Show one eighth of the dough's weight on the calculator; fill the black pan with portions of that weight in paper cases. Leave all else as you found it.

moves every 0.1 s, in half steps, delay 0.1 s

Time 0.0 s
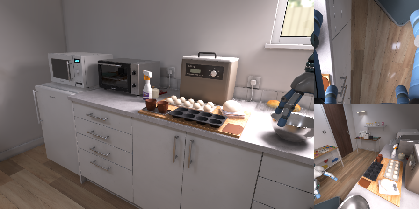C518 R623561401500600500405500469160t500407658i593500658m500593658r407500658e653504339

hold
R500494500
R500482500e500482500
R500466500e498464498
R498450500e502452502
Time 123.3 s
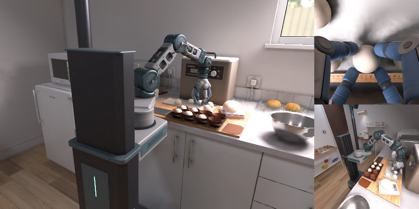C518 R577597568500600500478500597040t500471658i528500658m500530657r469500658e525504527

Rt500505500i499500500m500499500r501500500
Rt500502499i495500498m500496498r505500498
Rt500502498i494500497m500495497r506500497
Rm500494498
Rm500495499r505500498
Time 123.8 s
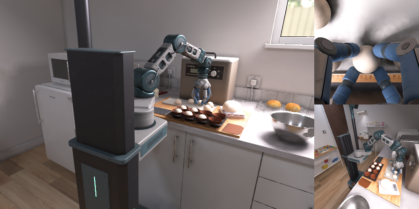C518 R577597568500600500478500597038t500472657i527500658m500529657r470500657e525504527

R500496498m500496499
R500480500
R502460498
R498444484
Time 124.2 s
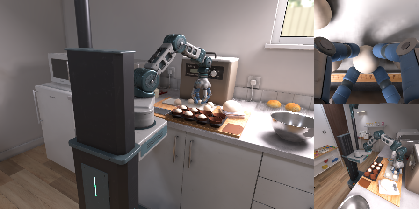C518 R577594568500600500478500597038t500472657i527500657m500529657r470500657e524503526

R496440466
R495458433
R493482405
R493498387
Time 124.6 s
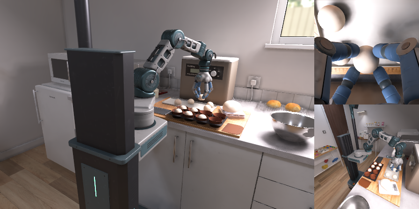C518 R577584558500600500478500597038t500472657i526500657m500529657r470500657e519495518

R492500381
R491502379
R491500379
R492500381
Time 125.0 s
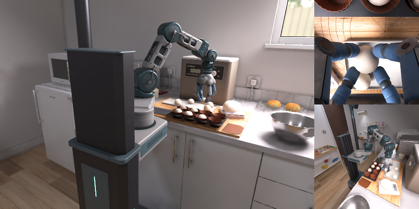C518 R575585534500600501478500597038t500472657i526500657m500529657r470500657e514489506

R492500389
R493502413
R495502442
R498500472
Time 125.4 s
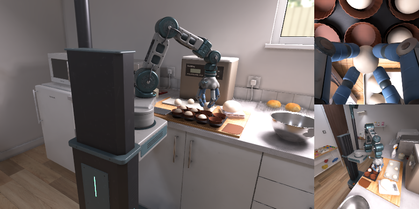C518 R573585513500600501478499597038t500472657i526500657m500529657r471500657e511486500

hold
hold
R500500500
hold
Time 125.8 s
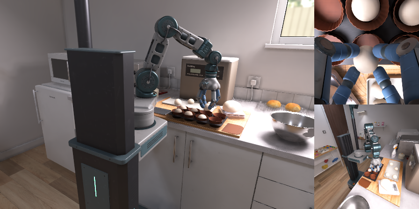C518 R573585511500600500478500597037t500472657i526500657m500529657r471500657e511486499

R500504500
R500514500
R500522500
R498524500
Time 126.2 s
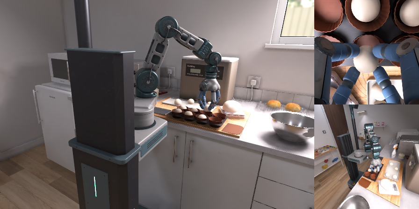C518 R573588511500600500478500597037t500472657i526500657m500529657r471500657e512486500

R498520500
R500514500
R500508500
hold
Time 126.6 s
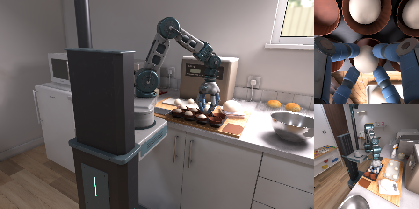C518 R573591511500600500478500597037t500472657i526500657m500529657r471500657e513487500

hold
hold
R500496500t500501500i498500499m500498499r502500499
R500492500t500499500i501500500m500501500r499500500
R503484503t500498500i502500500m500502500r498500500
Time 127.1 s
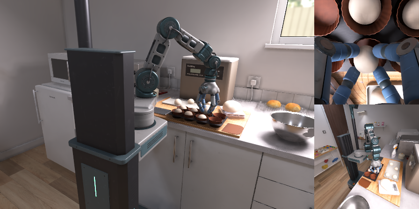C518 R573590511500600500478500597038t500472657i527500657m500529657r470500657e513487500

R507478513t500496500i504500500m500504500r496500500
R515484540t500490500i512500500m500510500r490500500e503510516
R525494566t500487500i515500500m500512500r488500500
R535502593m500510500
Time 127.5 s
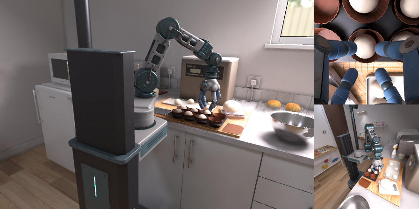C518 R576587518500600500478500597056t500462657i537500657m500538657r462500657e514488503

R542502607
R544502613
R542502616
R543502611
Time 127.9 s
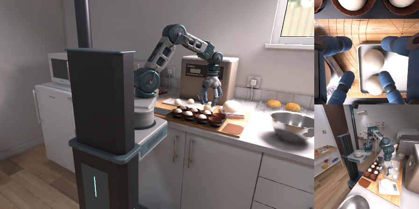C518 R584587541500600499478501597067t500457657i543500657m500543657r457500657e524495513

R541502601
R530502577
R520502553
R510500526
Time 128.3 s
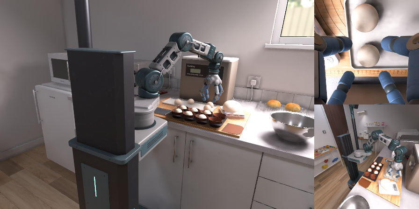C518 R591588558500600499478501597067t500457657i543500657m500543657r457500657e533503521

hold
hold
hold
R502514500t500504500i495500500m500495500r504500500
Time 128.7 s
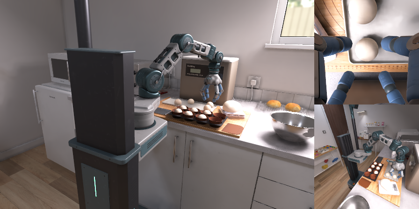C518 R591588559500600500478500597067t500457657i543500657m500543657r457500657e533503521

R502528500
R500536500i495500500r504500500
R500536500t500504500i495500500m500496500r504500500
R500526498i495500500m500496500r504500500
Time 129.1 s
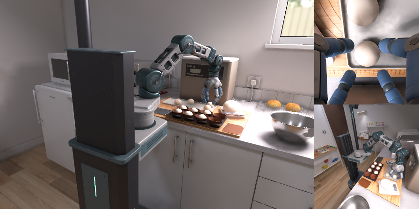C518 R591594559500600500478500597057t500462657i537500657m500538657r461500657e535505522

R500518498t500504500i495500500m500496500r504500500
Rt500504500i495500500m500496500r504500500
Ri495500500m500496500r504500500
Rt500504500i495500500m500496500r504500500
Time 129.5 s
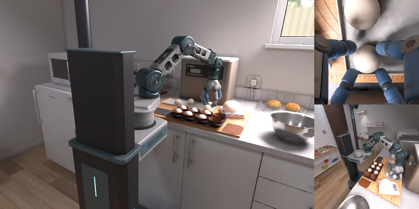C518 R591597559500600500478500597047t500467657i531500657m500533657r466500657e535506522

Ri495500500m500496500r504500500
Rt500504500i495500500m500496500r504500500
Rt500504500i495500500m500496500r504500500
Ri501500500m500499500r501500500
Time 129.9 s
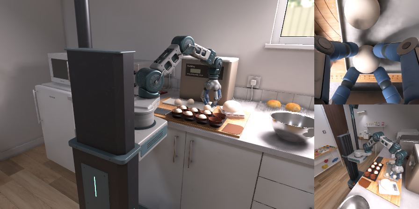C518 R591597559500600500478500597039t500471657i527500658m500530657r470500657e535506522

Rt500504501i501500500m500501500r499500500
Rt500499500i497500499m500498499r502500499
R500498500t500501499i493500498m500494498r506500498
R500482500m500493498
R500462500t500503499e487494497
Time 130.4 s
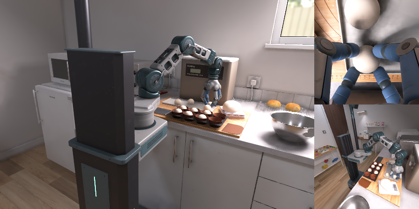C518 R591595559500600500478500597037t500472657i526500658m500529657r470500657e534505522

R500432498r505500499
R499412494
R500412473
R499432449
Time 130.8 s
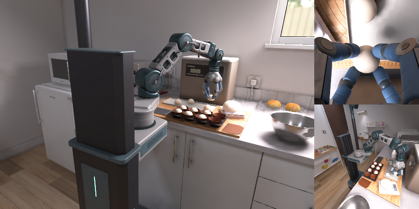C518 R591578556500600500478500597037t500473657i526500657m500529657r471500657e531501519

R497460421
R494482399
R495494386
R494498382
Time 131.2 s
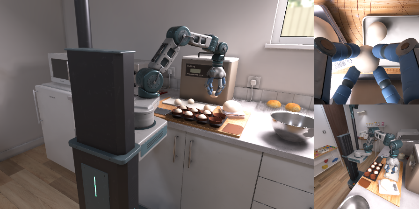C518 R591574538500600500478500597036t500473657i526500657m500529657r471500657e526493509

R494500382
R494500382
R493500385
R492504393
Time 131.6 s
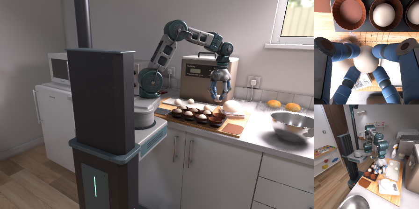C518 R589574513500600501478500597036t500473657i526500657m500528657r471500657e521488500

R494524419
R499544449
R501550475
R500544492
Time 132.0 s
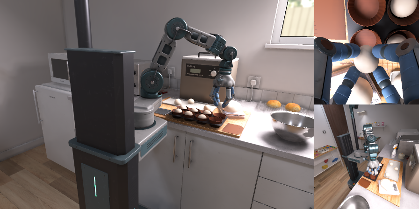C518 R589581501500600500478500597036t500473657i525500657m500528657r471500657e523488496

R498526498
hold
R500500500
hold
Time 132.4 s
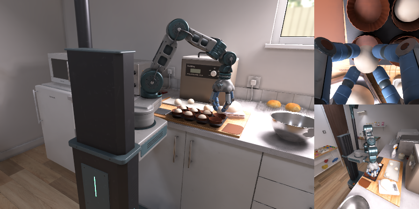C518 R589585501500600500478500597036t500473657i525500657m500528657r472500657e524488496

hold
R500510500e499508504
R498518500
R498524502
R500522500
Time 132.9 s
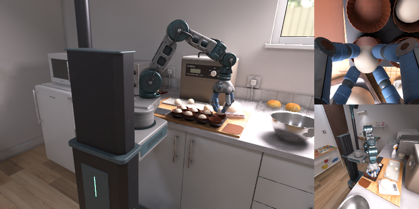C518 R588587501500600500478500597036t500473657i525500657m500528657r472500657e524490497

R500518500
R500510500
R500506500
hold
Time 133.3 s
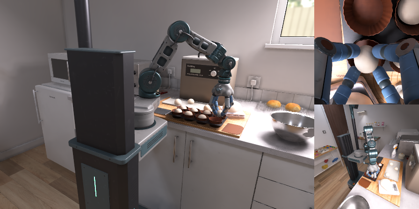C518 R589591501500600500478500597036t500473657i525500657m500528657r472500657e526491497

hold
hold
R500498500
hold
R500498500
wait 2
R500496500t500501499i498500499m500498499r502500499
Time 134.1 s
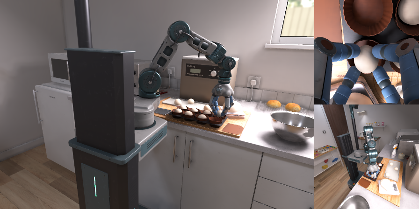C518 R588591501500600500478500597036t500473657i525500657m500528657r472500657e525491497

R498492500t500499500i501500500m500501500r499500500
R500476500t500498500i502500500m500502500r498500500
R500458502t500496500i504500500m500504500r496500500
R500436508t500490500i512500500m500510500r490500500
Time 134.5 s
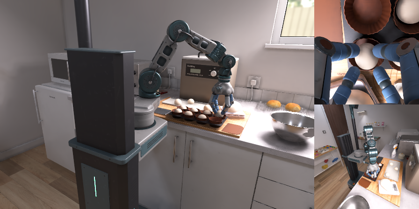C518 R588584501500600500478500598042t500470657i528500657m500531657r469500657e523489497

R497428521t500486501i516500500m500513500r487500500
R493444553
R488470585m500506500
R486490612t500498500
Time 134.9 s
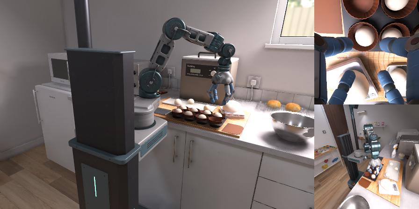C518 R587575511500600500478500597065t500458658i542500657m500542657r457500657e519488499

R484498622t500499500
R484504622
R484510612
R488534585
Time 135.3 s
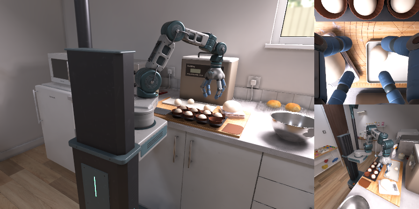C518 R584575536500600499478501598067t500457658i543500657m500543657r457500657e520491508

R493556553
R499560523
R499550506
R500530500
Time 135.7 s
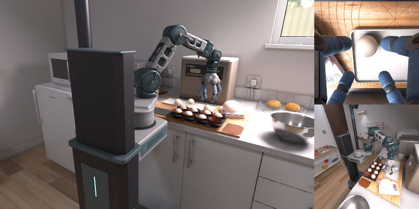C518 R583586543500600499478500597067t500457658i543500657m500543657r457500657e523494513

hold
hold
hold
R500514498t500505500i495500500m500495500r505500500
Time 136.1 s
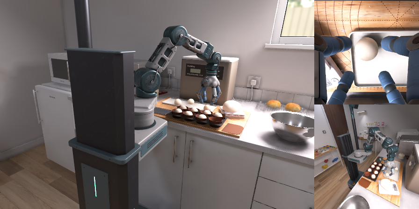C518 R583588543500600500478500597067t500457658i543500657m500543657r457500657e523494513

R502528500
R500536500t500505500i495500500m500495500r505500500
R500534500t500505500i495500500m500495500r505500500
R500526500t500505500i495500500m500495500r505500500
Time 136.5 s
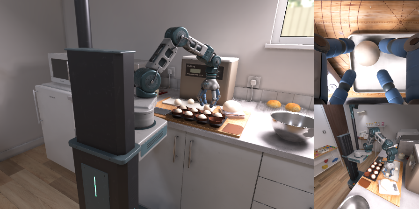C518 R583594543500600500478500597055t500463658i537500657m500537657r462500657e525496514

R500518500t500505500i495500500m500495500r505500500e501508504
Rt500505500i495500500m500495500r505500500e497508503
R500502500t500505500i495500500m500495500r505500500
Rt500505500i495500500m500495500r505500500
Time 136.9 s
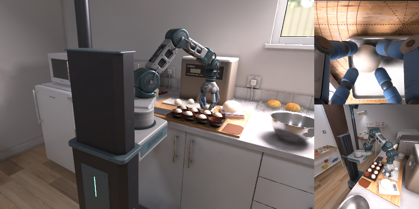C518 R583597543500600500478500597042t500470658i531500657m500531657r468500657e526498515

Rt500505500i495500500m500495500r505500500
Rt500505500i495500500m500495500r505500500
Rt500501500i499500500m500499500r501500500
Rt500503498i495500498m500495498r505500498
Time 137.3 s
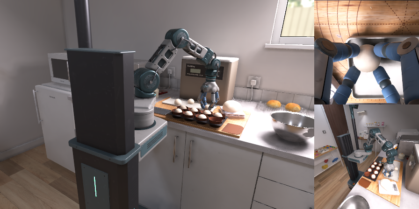C518 R583596543500600500478500597037t500473658i529500658m500529658r471500658e526498515

hold
hold
R500496500r504500498
R500480500
R500462498
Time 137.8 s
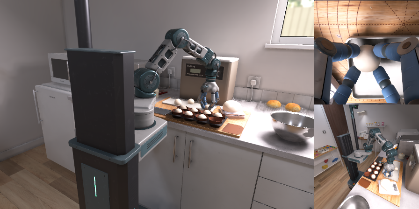C518 R583596543500600500478500597036t500473657i528500657m500529658r472500657e525497514

R498446484
R496442466
R495458433
R493480405
